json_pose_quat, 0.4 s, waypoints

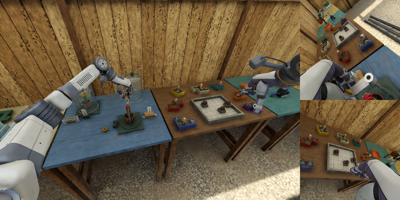R 581 -229 384, 0 0 -100, 100 0 0, 96, tips 15 -12 123, 21 106 124, 4 106 125, -13 107 122, -28 104 102. L 652 333 236, 0 -2 -100, -50 87 -2, 15, tips 16 -30 124, 22 -61 126, 4 -61 125, -12 -59 122, -27 -57 109. Base. Camera 132 25 664, 75 23 -61, 29 -96 0
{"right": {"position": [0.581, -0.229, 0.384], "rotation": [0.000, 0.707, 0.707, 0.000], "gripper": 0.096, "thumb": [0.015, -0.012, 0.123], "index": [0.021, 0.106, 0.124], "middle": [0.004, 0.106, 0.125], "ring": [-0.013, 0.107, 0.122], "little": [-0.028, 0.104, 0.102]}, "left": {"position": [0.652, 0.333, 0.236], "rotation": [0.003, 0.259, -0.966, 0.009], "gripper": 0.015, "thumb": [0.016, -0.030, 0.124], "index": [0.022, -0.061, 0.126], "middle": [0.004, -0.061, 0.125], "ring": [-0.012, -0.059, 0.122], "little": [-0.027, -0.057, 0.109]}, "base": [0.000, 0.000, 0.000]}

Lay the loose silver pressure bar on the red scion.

{"right": {"position": [0.582, -0.229, 0.384]}, "left": {"position": [0.652, 0.332, 0.201], "rotation": [0.005, 0.236, -0.972, 0.012], "gripper": 0.001, "thumb": [0.015, -0.044, 0.120], "index": [0.020, -0.052, 0.122], "middle": [0.004, -0.059, 0.124], "ring": [-0.013, -0.057, 0.122]}}
